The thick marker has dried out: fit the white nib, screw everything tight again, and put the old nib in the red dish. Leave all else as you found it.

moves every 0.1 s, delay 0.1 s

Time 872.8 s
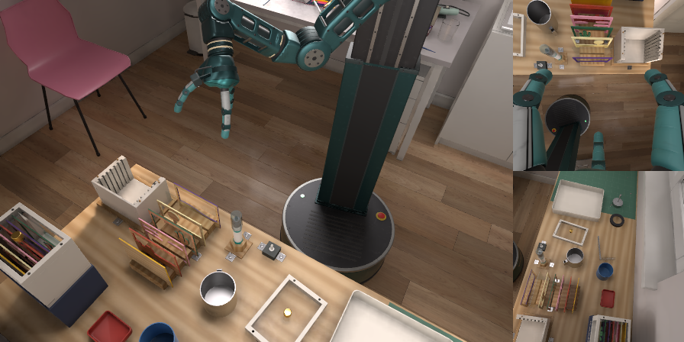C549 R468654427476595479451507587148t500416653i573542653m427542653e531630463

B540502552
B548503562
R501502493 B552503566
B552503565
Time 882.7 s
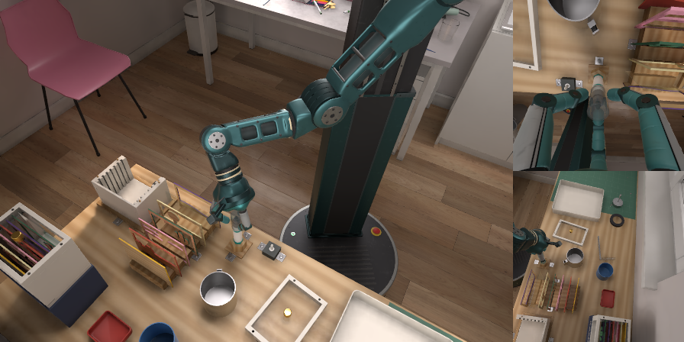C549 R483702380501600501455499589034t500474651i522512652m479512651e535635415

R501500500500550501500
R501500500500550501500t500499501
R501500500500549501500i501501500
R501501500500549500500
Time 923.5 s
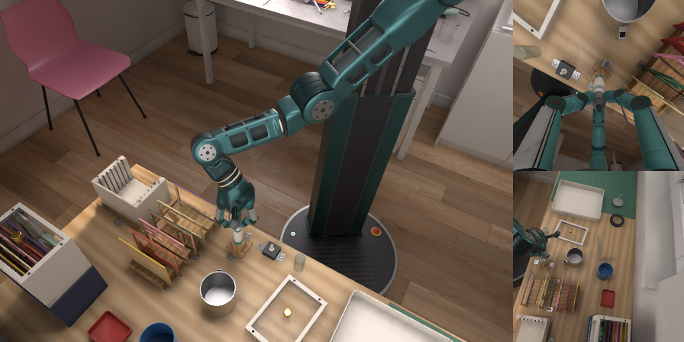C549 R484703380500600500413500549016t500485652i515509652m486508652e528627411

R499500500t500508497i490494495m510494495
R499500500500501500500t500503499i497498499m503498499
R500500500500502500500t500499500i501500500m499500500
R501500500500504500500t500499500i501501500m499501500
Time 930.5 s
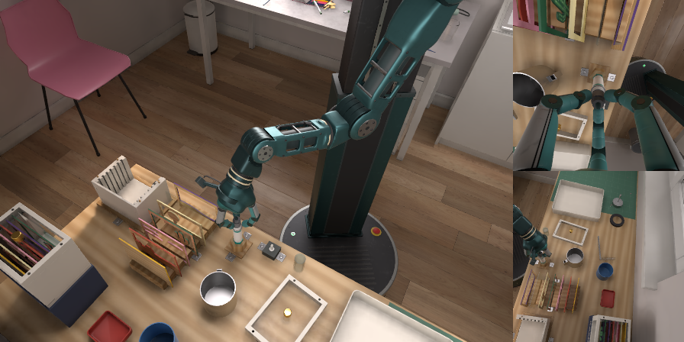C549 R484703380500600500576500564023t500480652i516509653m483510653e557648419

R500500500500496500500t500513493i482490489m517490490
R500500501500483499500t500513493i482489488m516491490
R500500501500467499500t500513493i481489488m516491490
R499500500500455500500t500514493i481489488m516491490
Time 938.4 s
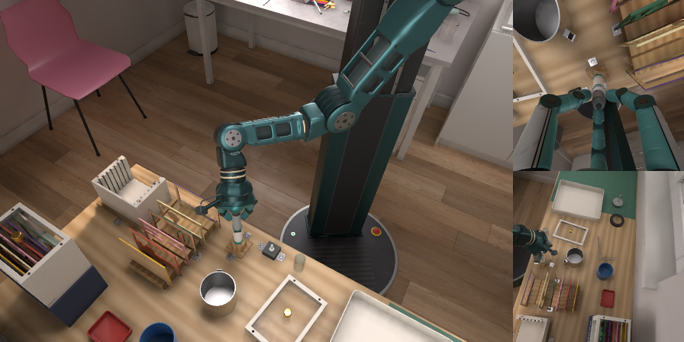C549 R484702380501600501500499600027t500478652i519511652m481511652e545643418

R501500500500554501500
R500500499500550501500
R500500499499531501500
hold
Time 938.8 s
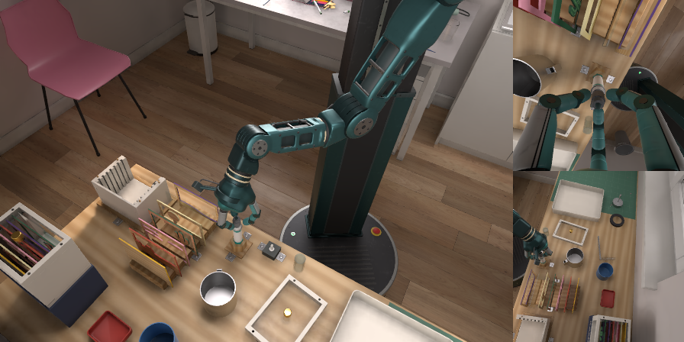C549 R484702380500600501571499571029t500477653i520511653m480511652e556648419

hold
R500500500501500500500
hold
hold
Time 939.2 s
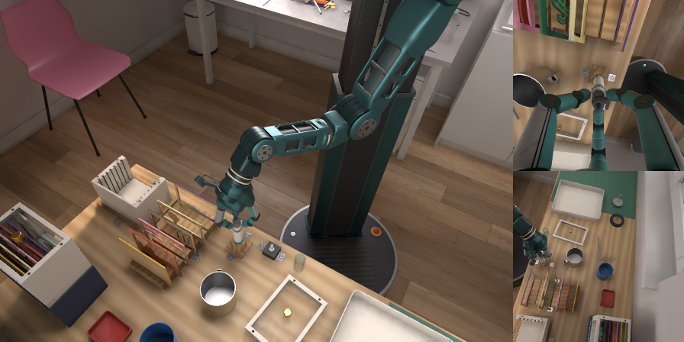C549 R483702380500600500577500564029t500477653i520511653m480511652e557648419

hold
hold
hold
R501501500
hold
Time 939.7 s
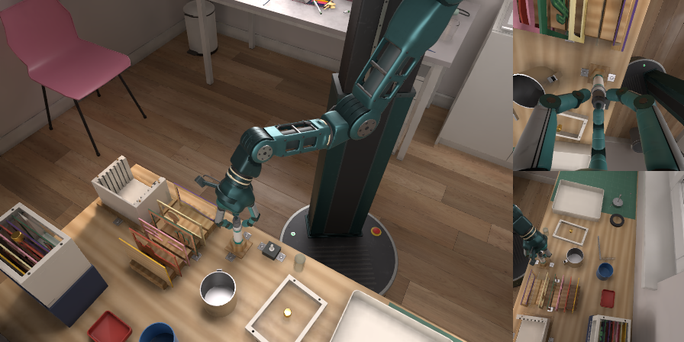C549 R484702380500600501577500564029t500477653i520511653m480511652e557648418

hold
hold
Rt500505500i495497500m504498500
R500500500500499500500
Rt500505500m504498500
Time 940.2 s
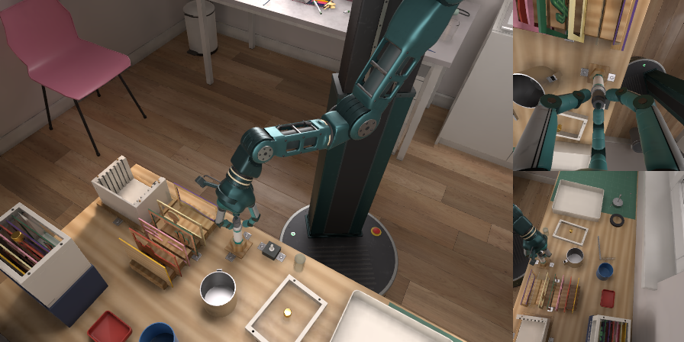C549 R484703380500600501577500564025t500479653i518510653m482511652e557648419

R500500501500499500500t500503499i496498498m503498499
R500500500500498500500t500509496i488493494m510494495
R500500500500496500500
R500499500500483499500t500508496i489494494m509495495
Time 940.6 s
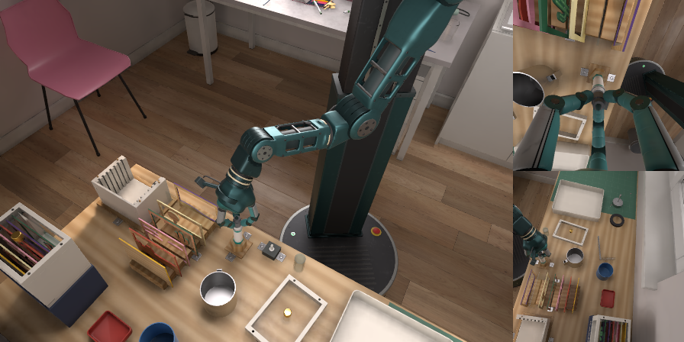C549 R484703380500600501575500566017t500482652i515508652m486508651e557648419

R500499501500467499500t500509495i488493493m510494494
R500499500500455500500t500510495i486492492m511493493
R500500500500449500500t500512494i484491491m514492492
R499499500499447500500t500516492i480488487m518489489
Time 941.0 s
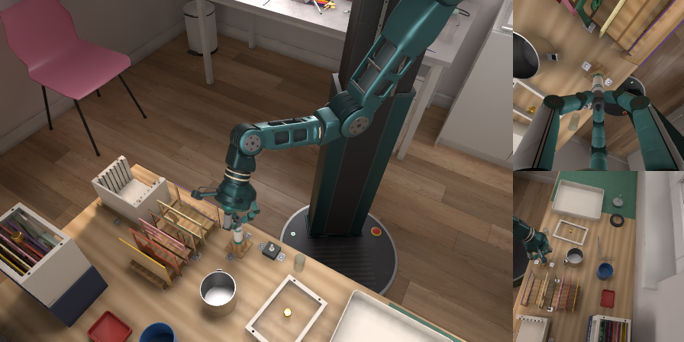C549 R484703380500600501532499595016t500483652i514508652m486508651e553646419

R499499500499446499500t500519490i476486484m521488486
R499499500500446499500
R500499500500447500500i477486484
R500499500500447500500t500518490
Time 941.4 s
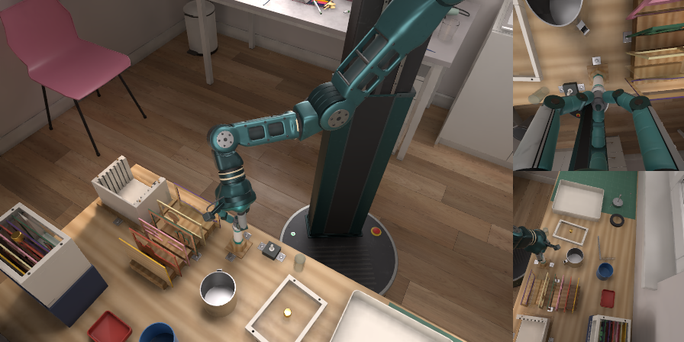C549 R484703380499600501454499589015t500483651i514508652m487508651e540639417

R500499500500450499500
R501499499500469499500t500517491i478487485m520488487
R501499499500489499500
Rt500515492i480488487m517490489
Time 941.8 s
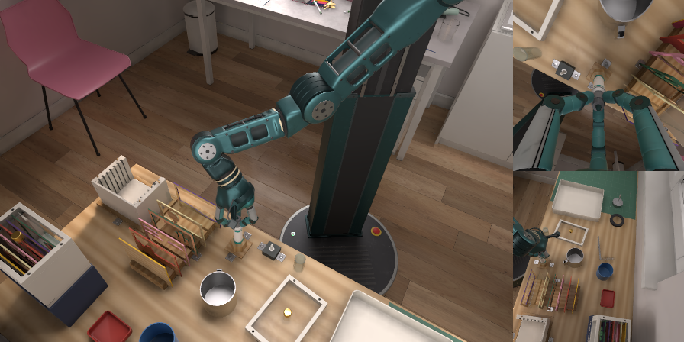C549 R484703380500600500413500550015t500483651i514508652m487508651e529628411

Rt500512494i484490491m513492492
Ri485490491
Rt500509495i488493493m510494494
Rt500503499i496497498m504498498
R500500500500501501500t500499500i501500500m499500500
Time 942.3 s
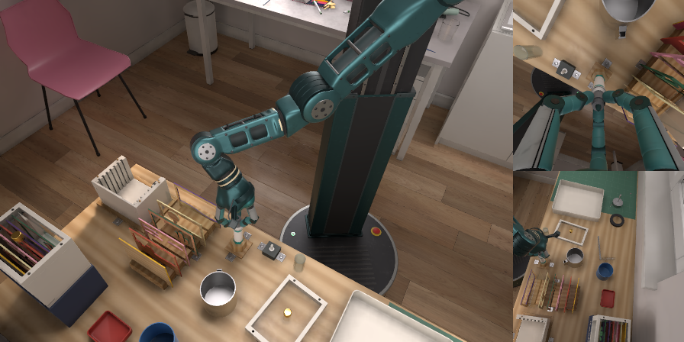C549 R484702380500600500413500549016t500483651i514508652m486508651e528627411

R500500500500502501500t500499500
R500500500500504500500t500499500i501501500m499501500
R500499500500517500500t500498500i501501500m498501500
R500500501500533500500t500498499i502501499
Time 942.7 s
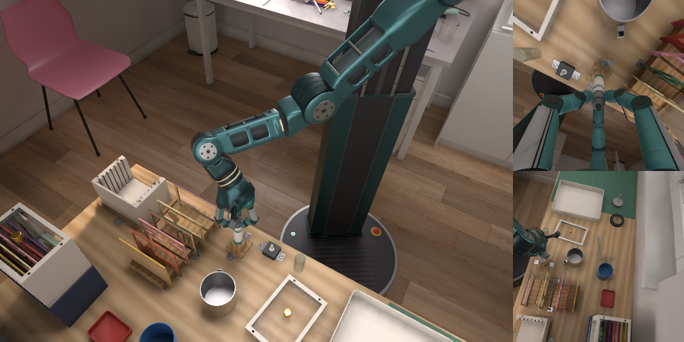C549 R484702380499600500415499552020t500481652i516509652m485509651e529628411

R500500501500545500500
R501500500500551500500t500499500i503501500m499501500
R501500500500553500500t500499501m498501501
R501500500500554501500t500498501i502501501m498501501
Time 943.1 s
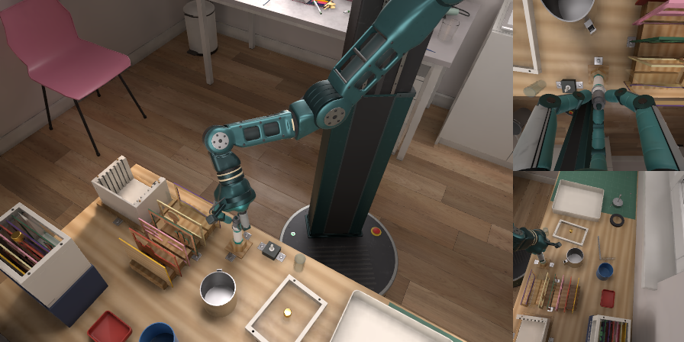C549 R483702380500600501460499592024t500479651i518510651m483510651e539638416

R501500500500554501500m498501501
R501500500500554501500
R501500500500554501500m498501500
R501500499499550501500
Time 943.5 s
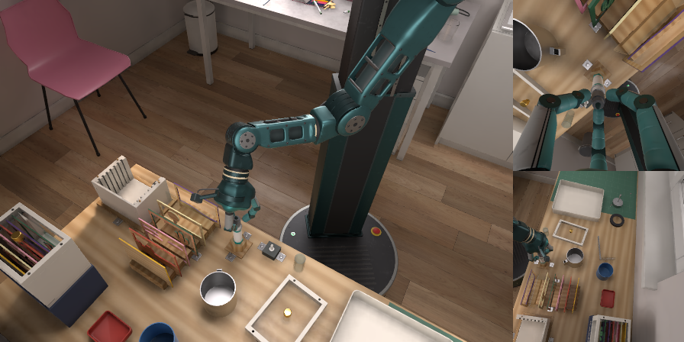C549 R484702380501600501539499592028t500477652i519511652m481511652e552646419

R500500499499531501500
hold
hold
hold
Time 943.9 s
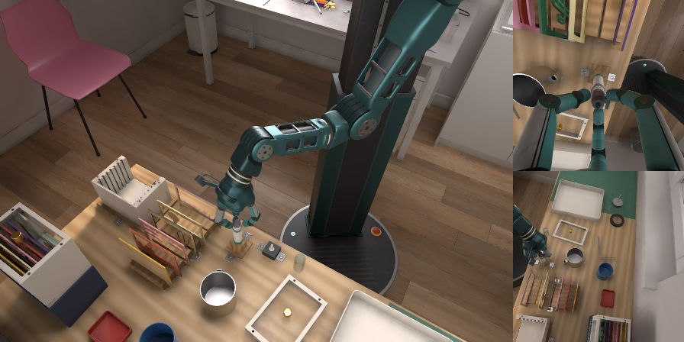C549 R484702380500600500577500563029t500477652i519511652m480512652e557648419

Rt500504500i496498500m503498500
hold
R501500500500499500500t500504500i496498500m503498500
R501500500500498500500t500504500i497498500m504498500
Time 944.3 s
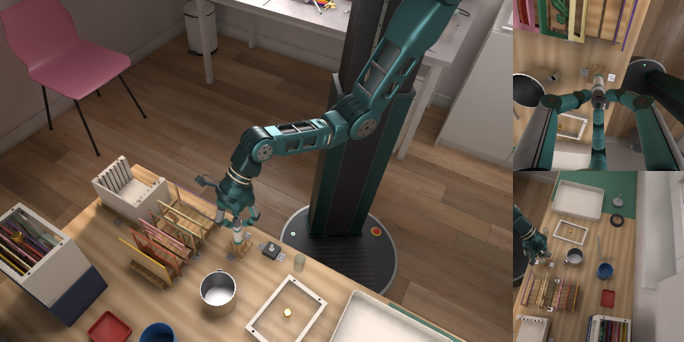C549 R484702380500600500577500564024t500480652i517510652m481511652e557648419

R500500500t500501500i499500500m501499500
R500500500500496500500t500508496i489494494m510494495
R500500500501482499500t500511494i484491490m514492492
R500500500501467499500t500510495i486492492m512493493
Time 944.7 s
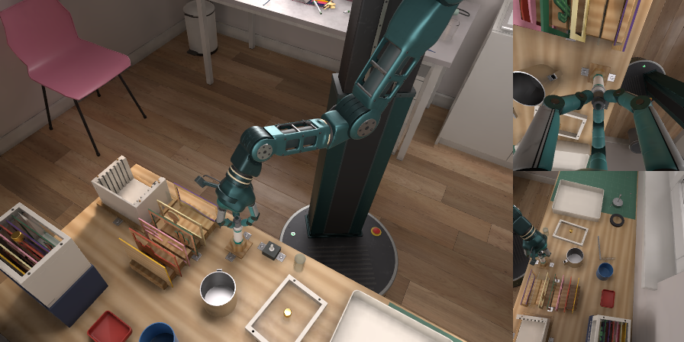C549 R484702380500600500575500567019t500482652i515509652m484509652e557648419

R499500500500456500500t500510495i485491492m513493493
R500500500499449500500t500513493i482489489m516491490
R499499500499446500500t500516491i478488486m520489487
R499499500500446500500t500518490i476486484m522487485
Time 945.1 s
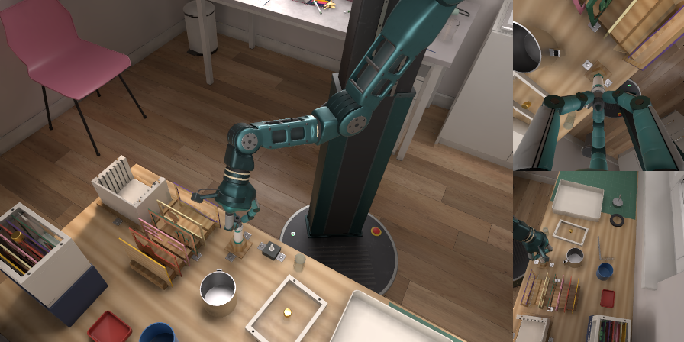C549 R484703380500600501523499597016t500483651i514508651m486508651e550645419

R499499500500447500500t500521488i473484480m525486482
R500500500500447499500t500522487i471483478m527485480
R500500500500447499500
R500499500500450500500
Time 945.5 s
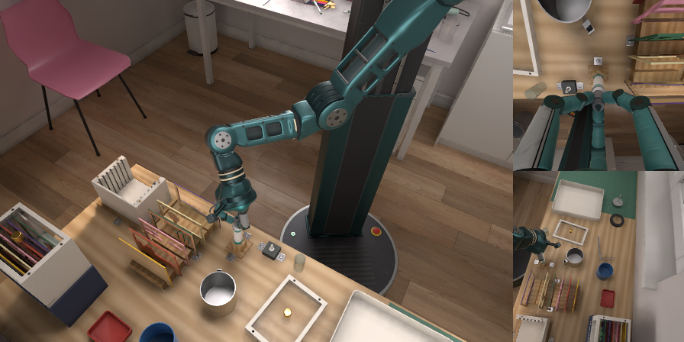C549 R484703380499600501446499584015t500484651i513508651m486508650e537636415

R500496500500468500500
R500494499t500523486
R500493500t500521488i473485480m525486483
R500492500t500515492i479488486m519489488
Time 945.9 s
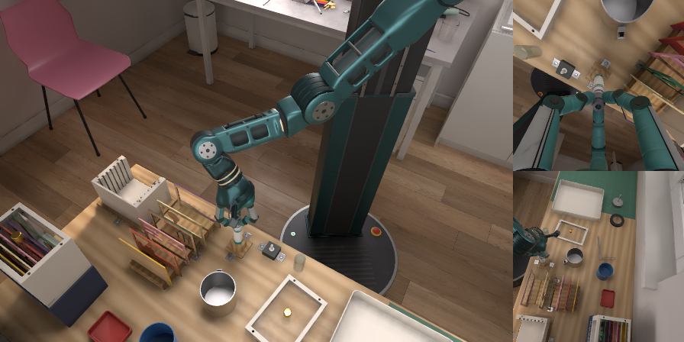C549 R484701380499600500413499549015t500484651i513508651m486508650e529628411

R500495500
Rt500516492
R500500500
hold
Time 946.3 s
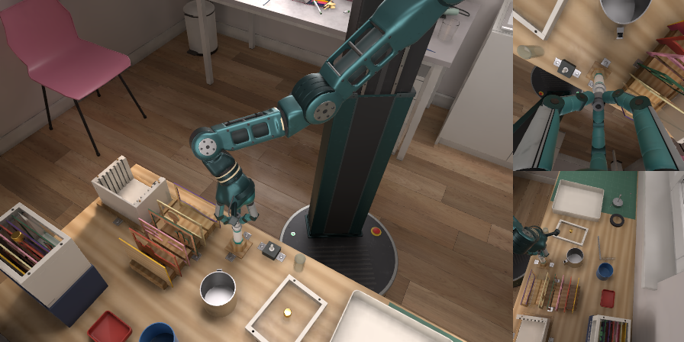C549 R484699380499600500413499549015t500484651i513508651m486508650e529629411

hold
hold
hold
Rm518489489
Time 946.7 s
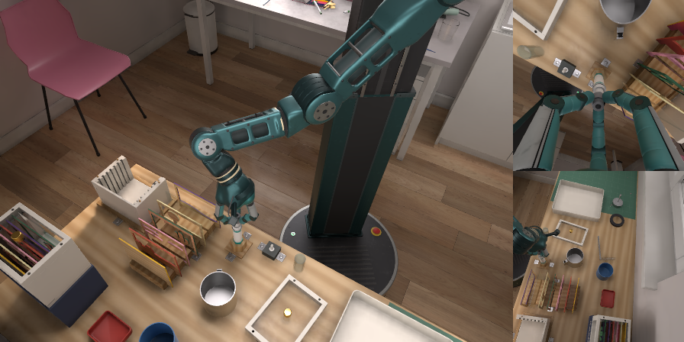C549 R484699380499600500413499550015t500484651i513508651m486508650e530629411

R500497500500503500500
R500489500500510500500
R501481499500516500500
R503474498500519500500
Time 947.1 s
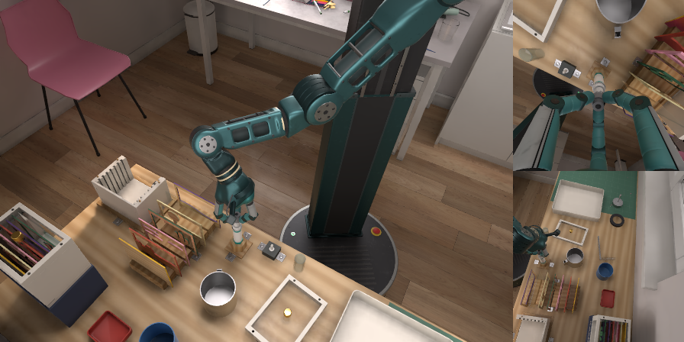C549 R484697380499600500417499555015t500484651i513508651m486508650e531630412

R507477496500519500500t500517491m519489488
R513492490500519500500t500519489i476486482m522487485
R519511485500519499500
R522529482500519500500
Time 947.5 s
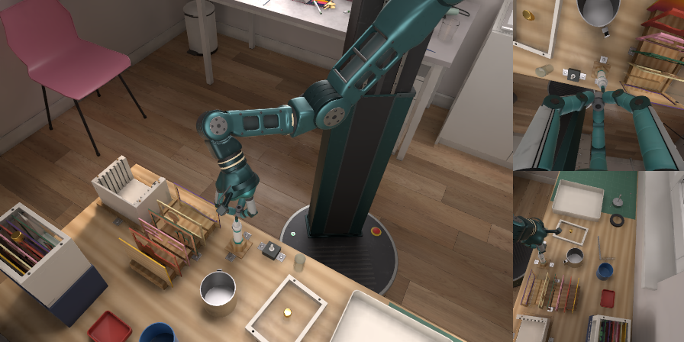C549 R487689378499600501436499577015t500484651i513508651m486508650e537636414

R523540481500520500500i475486483
R522544483499520500500t500520489i474485482m523486484
R520543485499519501500t500523487i472483479m526484481
R518541487500519501500t500524486i470483477m528484480
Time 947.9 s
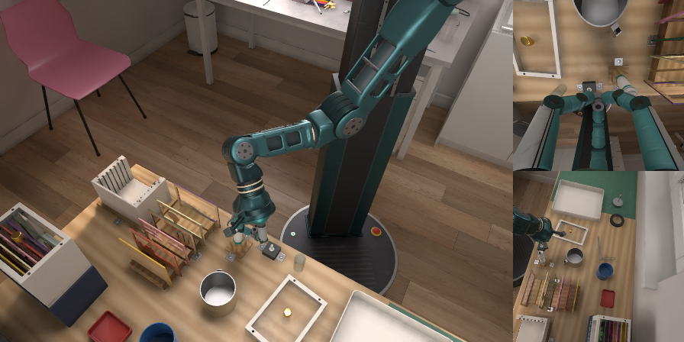C549 R496704370501600501461500592015t500484651i513508651m486508650e548643414

R515537488500519501500
R513534489499519501500t500523486i471483477m527484480
R511530491499519501500
R510527493500519501500
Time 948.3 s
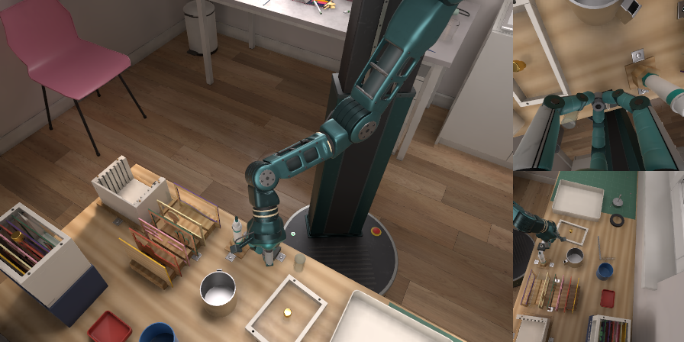C549 R503720364500600501489499599015t500484651i513508651m486508650e556647414

R508523494500517501500
R505519496499514500500
R502515498499510500500
R501511499500505501500t500519490i475486483m522487486
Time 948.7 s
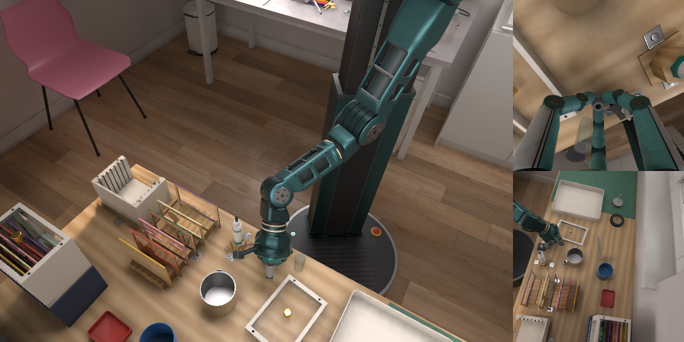C549 R507731362501600501514499599015t500484651i513508651m486508650e559648413

R501507500t500516492i479488487m518489489
hold
Rt500518490i476486484m521487486
Rt500521488i474485481m524486484
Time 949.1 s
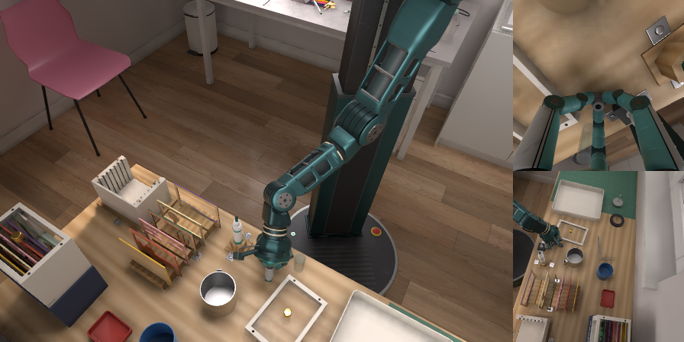C549 R507734362500600500519500598015t500484651i513508651m486508650e559648413

Rt500523486i471483478m526485481
Rt500514492i481489488m517490490
R500502501500499499500t500502499i497498499m503498499
R500502500500498499500t500499500i501500500m499500500
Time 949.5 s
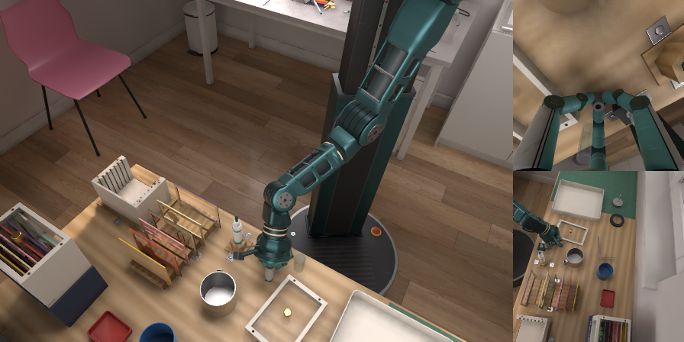C549 R507734362500600500519500598015t500484651i513508651m486508650e559648413

R500502500500498500500t500498500i501501500m499501500
R501502500500498500500t500498500i502501500m499501500
R501502500500498500500t500497500i502501500m498501500
R500499500t500496500i503502500m497502500
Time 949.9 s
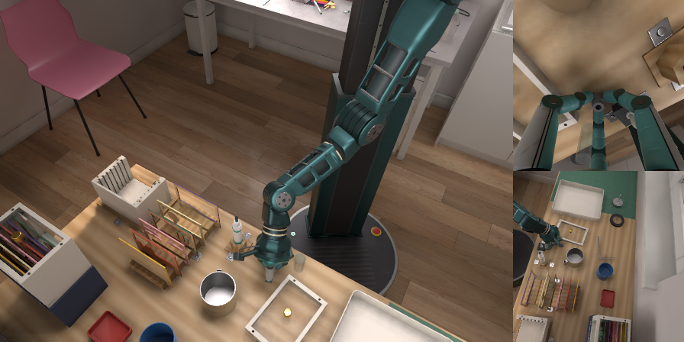C549 R507734362500600500517500599020t500481651i516509652m484509651e559647413

R500492501t500497500
R500484501i504502500
R500475501t500498501i503502501m497501501
R498465501t500497501i503502501
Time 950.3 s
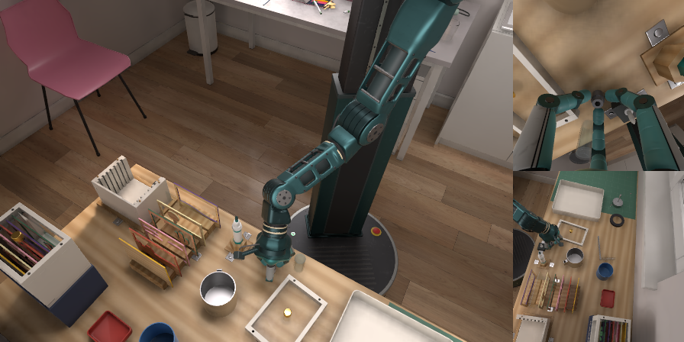C549 R507731362500600500515500599027t500478651i518511652m481511651e560648414

R496456503m497501501
R492451506501501500500m498501501
R487451511
R481452515500501499500
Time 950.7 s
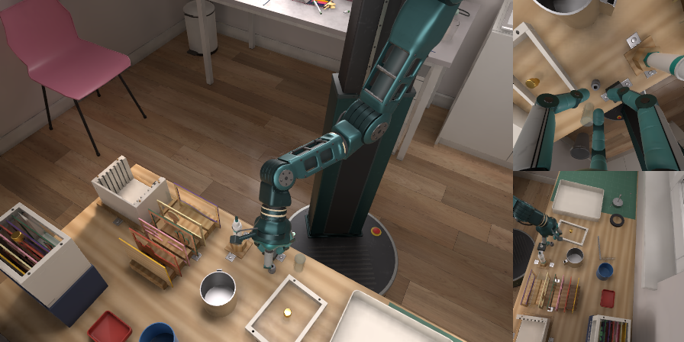C549 R505713363499600500516500599032t500475652i521512652m479512652e563650417

R475456519
R471464523
R466475526501501500500
R467488525
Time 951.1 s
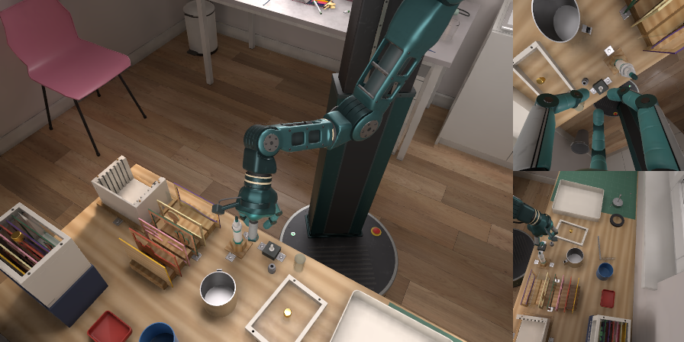C549 R495694371500600500517500599033t500475652i521512652m478512652e556648417

R476506519
R486519512
R494522505500501500500
R498517501
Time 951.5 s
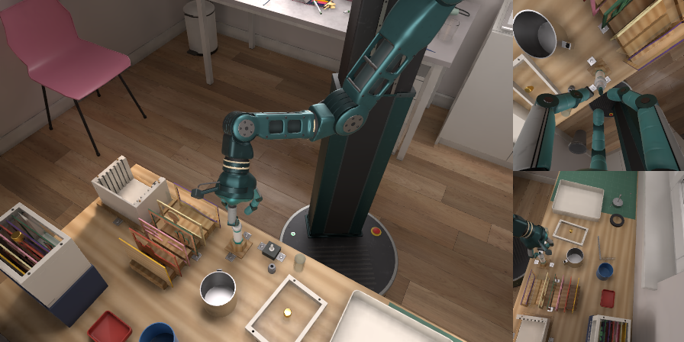C549 R484695380500600500518500598033t500475652i521512652m478512652e549645419

R500509500
R501503500
hold
hold
